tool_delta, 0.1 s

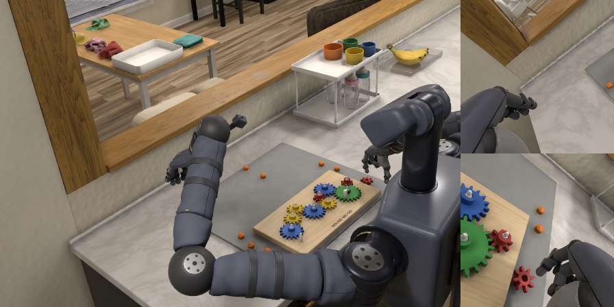R 368 1047 1519, 1 100 2, -58 -1 82, 46, tips 15 3 125, 15 85 126, 6 43 75, -10 40 66, -21 39 59. L -159 789 1158, 0 100 0, 72 0 -69, 96, tips 15 12 123, 21 -106 124, 4 -106 125, -13 -107 122, -28 -104 102. Base. Camera 1109, -5 52 85, 100 10 0

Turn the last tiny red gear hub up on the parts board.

R503508501498496492487t500512500i500495500m500500500r500500500l500500500 L500500500 B500500500
